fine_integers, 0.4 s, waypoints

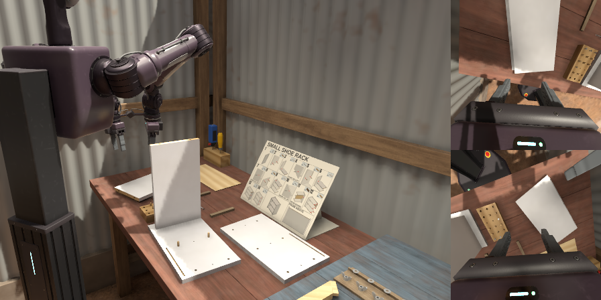R 410 -62 272, 7 14 -99, 75 65 14, 65. L 434 137 230, -1 -15 -99, -39 -91 15, 65. Base. Camera -760 -896 711, 88 36 -31, 38 -92 1
41033,-6198,27175,12904,28508,2479,6487,43441,13660,22988,29286,-5925,254,6494,0,0,0

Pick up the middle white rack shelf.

38942,-1280,12660,8306,29415,4147,6487,42781,14198,12278,28652,-1872,-48,6494,-7,-2,3
